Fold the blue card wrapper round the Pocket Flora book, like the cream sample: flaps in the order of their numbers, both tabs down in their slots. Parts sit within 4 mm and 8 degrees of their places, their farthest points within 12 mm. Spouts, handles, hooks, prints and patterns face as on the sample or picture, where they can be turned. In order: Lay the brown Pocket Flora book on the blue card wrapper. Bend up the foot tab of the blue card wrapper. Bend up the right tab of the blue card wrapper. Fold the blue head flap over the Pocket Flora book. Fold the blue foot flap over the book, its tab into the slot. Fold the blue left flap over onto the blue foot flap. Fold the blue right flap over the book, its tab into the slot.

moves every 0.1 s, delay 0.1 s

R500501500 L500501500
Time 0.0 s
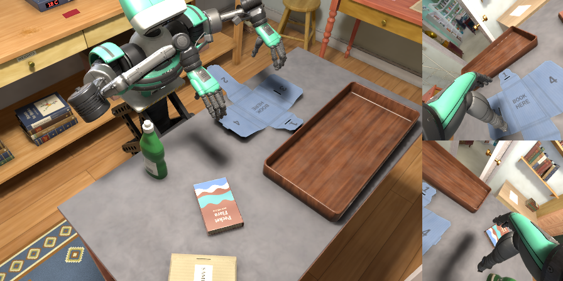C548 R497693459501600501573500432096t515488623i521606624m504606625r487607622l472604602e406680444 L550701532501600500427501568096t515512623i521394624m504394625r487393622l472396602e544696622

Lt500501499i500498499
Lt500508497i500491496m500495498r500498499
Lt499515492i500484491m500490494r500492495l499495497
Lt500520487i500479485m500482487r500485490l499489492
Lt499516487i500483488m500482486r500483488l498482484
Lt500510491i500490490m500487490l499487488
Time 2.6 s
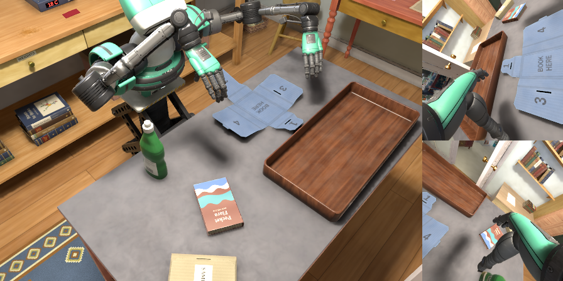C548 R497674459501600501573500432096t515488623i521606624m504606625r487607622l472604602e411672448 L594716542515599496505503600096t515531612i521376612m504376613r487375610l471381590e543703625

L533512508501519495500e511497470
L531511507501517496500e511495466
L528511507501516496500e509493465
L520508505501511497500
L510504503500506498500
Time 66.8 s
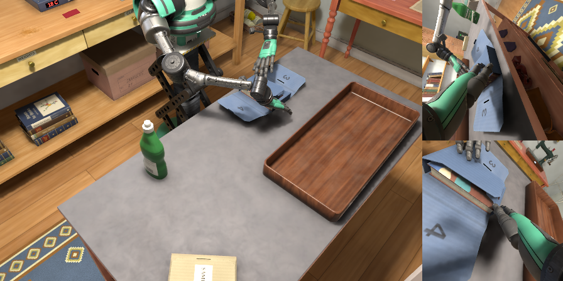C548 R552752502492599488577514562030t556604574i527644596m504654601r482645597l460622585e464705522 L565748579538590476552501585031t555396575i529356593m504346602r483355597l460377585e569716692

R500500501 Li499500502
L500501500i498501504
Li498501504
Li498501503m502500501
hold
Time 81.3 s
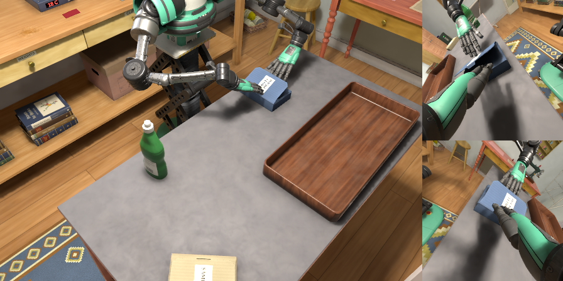C548 R526746523500600501579500562030t556604574i527644597m504654600r482645597l460622585e428710518 L578748574501600500563500578031t555396575i527357597m505345601r483355597l460377585e574716670

Lm500501500
Rm500499502 Lm500501501
R500502500 Lm500501500
R500503500 Lm500501501
R500504501m500498502 L500499500m500502501
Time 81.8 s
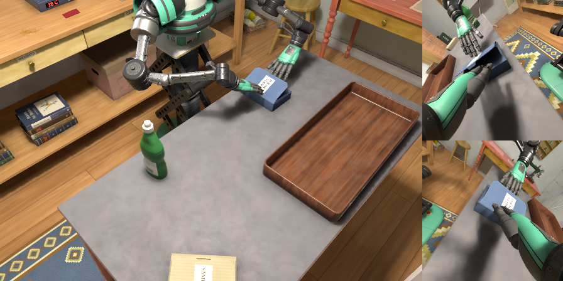C548 R526746523500600501579500562030t556604574i527644597m504654601r482645597l460622585e427710518 L578748574501600500563500578031t555396575i527357597m504346601r483355597l460377585e574716670

L501496501m500502502
Rm500498503 L502494502m500502502
L503493503m500502502
Rm500497503 L508492508m500499500e504491505
R500503500m500496505 L514494514
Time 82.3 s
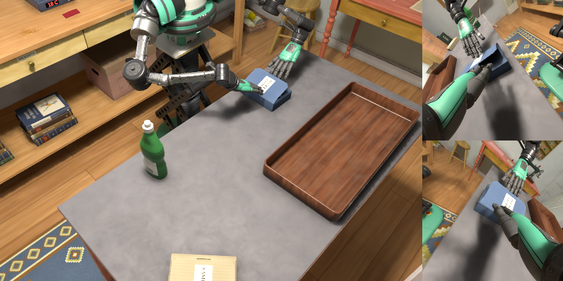C548 R526746523500600501579499562030t556604574i527644597m504654601r482645597l460622585e427710518 L579745575501600500563500578029t555396575i527357597m504349604r483355597l460377585e575715670

Rm500496504 L521501521
R500504500m500499501 L524509524
R499504499m500498502 L520516520
R499505499 L512520512m500500499
R499504499m501500499 L503521503
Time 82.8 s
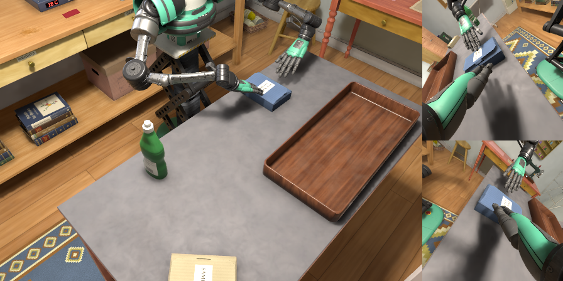C548 R526747523500600501579499562029t556604574i527644597m504652605r482645597l460622585e427711518 L589748585501600500563500578030t555396575i527357597m504347603r483355597l460377585e575713677

R499503499 L497518497
R499503499m501501498 L493511492
Rm501501498 L491505490
Rm501501497 L491501491
Rm501501497 L492499493
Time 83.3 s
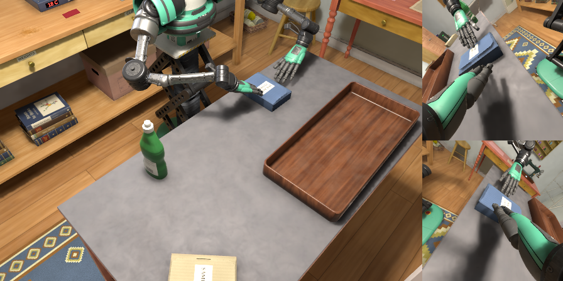C548 R526747523501600501579499562029t556604574i527644597m504652604r482645597l460622585e427711518 L587754583501600500563500578030t555396575i527357597m504347602r483355597l460377585e574715676

Rm500502496 L494498494
Rm500503495 L496499496
Rm500503493 L498500498
Rm501504493
Rm501503493
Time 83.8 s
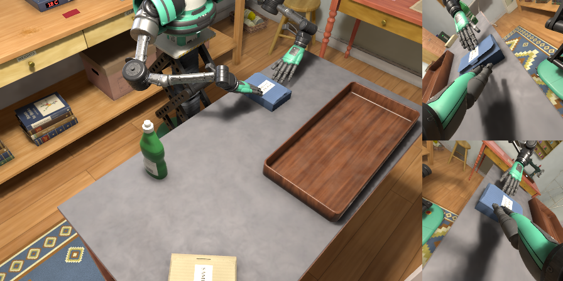C548 R525748523500600501579499562031t556604574i527644597m504656599r482645597l460622585e427711518 L584753580501600500563500578030t555396575i527357597m504347601r483355597l460377585e574716675

Rm500499499
Rm500499500
Rm500499502
Rm500499503
Rm500498504
R500502500
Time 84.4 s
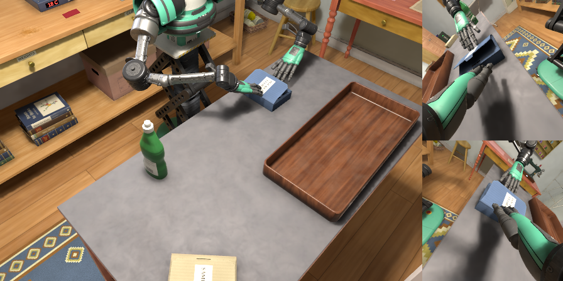C548 R526748523500600501579500562031t556604574i527644597m505657595r482645597l460622585e427711518 L584753580501600500563500578030t555396575i527357597m504347601r483355597l460377585e574716675

R500503499m500497504 L501501501
R499504499m500497504
R499505499m500497505 L501501501
R498505498m499497505
R498504498m500496505
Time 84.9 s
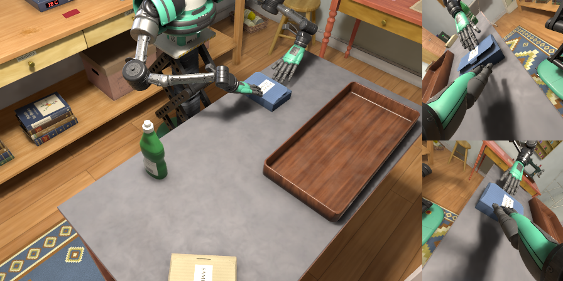C548 R525748523500600501579499562031t556604574i527644597m505656598r482645597l460622585e427711518 L585753581501600500563500578030t555396575i527357597m504347601r483355597l460377585e574716675

R498503498m499497504
R498504498m499496504
hold
hold
Rm500494508
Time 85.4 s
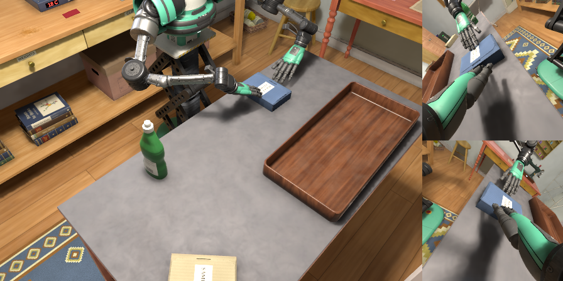C548 R525749522501600501579499562031t556604574i527644597m504656598r482645597l460622585e426711519 L585753581501600500563500578030t555396575i527357597m504347601r483355597l460377585e574716675

Rm500493509r500499501
hold
R499504499m499493508
R499506499m499493508
R499508500m499492509 L499501499
R500509500 L498501498
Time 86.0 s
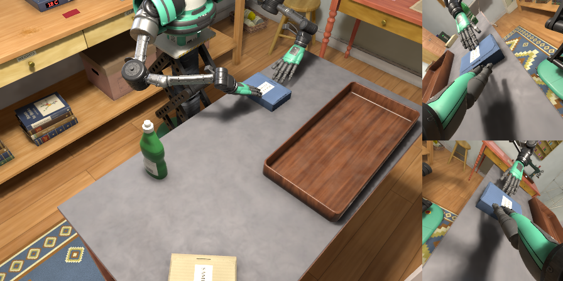C548 R525749522501600501579498562031t556604574i527644597m505656599r482645597l460622585e426711519 L585753581501600500563500578030t555396575i527357597m504347601r483355597l460377585e574716675

R501508501i500501499m499491510 L498501497
R501506501499500503500
R499503500i500501499m499490511 L503502502
R497497498i500499501m499489511 L507501506m500501502
R495489495m500489511 L512494511m500500501
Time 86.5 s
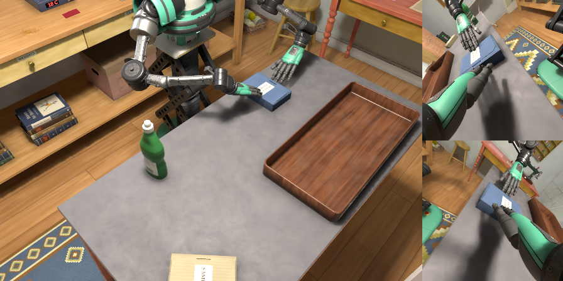C548 R525749522502600502579497562031t556604574i527645595m504656599r482645597l460622585e426712519 L584753580501600500563500578030t555396575i527357597m504347602r483355597l460377585e574716675

R492482492i500499501m500490510e498486495 L515484515
R485476485m500493506 L517471517m500499499
R477473477m500495504 L518462518
R471472472m500504497 L517459518
R471473472m500507494 L515461516
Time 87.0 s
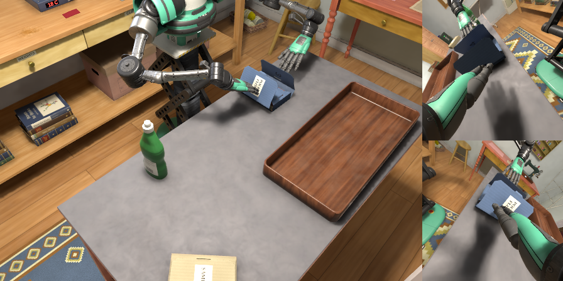C548 R520741517500600501579499562025t556604574i527644597m504644611r482645598l460622585e422706517 L591744587501600500563500578030t555396575i527357597m504347602r483355597l460377585e576711679

R477479477m500508492 L510473510
R485487485m500506494 L506487505
R493494492 L503496502
hold
R500501500
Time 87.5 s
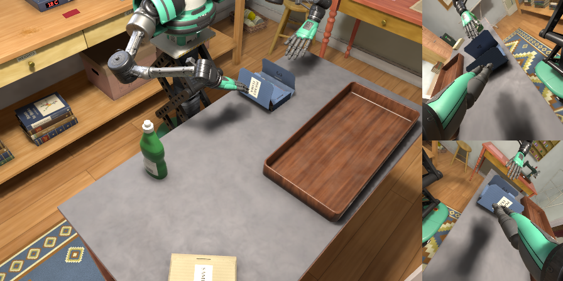C548 R508729506500600501579499562029t556604574i527644597m504653602r482644598l460622585e416701517 L597729593501600500563500578030t555396575i527357597m504346602r483355597l460377585e577706679

hold
R500502501 L498502499
R504509505 L495508495e501498500
R509517509 L490517491
R513525513 L485526485
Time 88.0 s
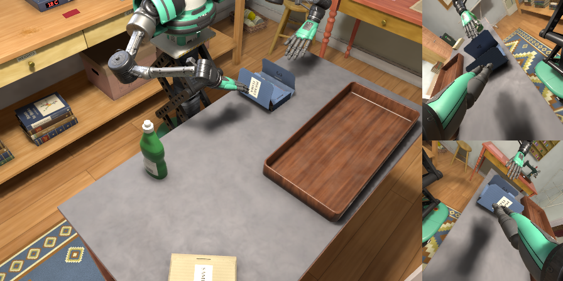C548 R508729506500600501579500562030t556604574i527644597m504654602r482645598l460622585e416701517 L597729593501600500563500578030t555396575i527357597m504346602r483355597l460377585e577706679

R516528515 L481531480
R512523512 L480528480
R506512507 L482519483
R502505504 L485510486
R503503504 L486504487
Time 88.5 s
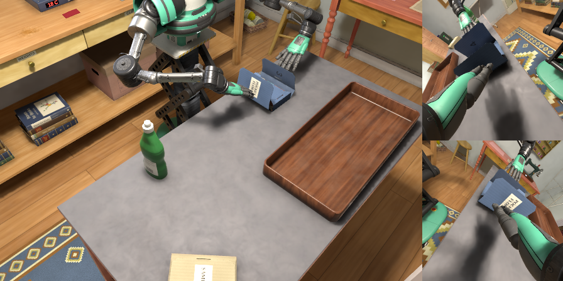C548 R515741512499600501579500562030t556604574i527644597m504654602r482644598l460622585e419706518 L587743583501600500563499578030t555396575i527357597m504346602r483355597l460377585e576711676

R506503506 L488502489
R510503509 L489502489
R512502511 L490503489
R512501512 L490505490
R512502513 L491506492
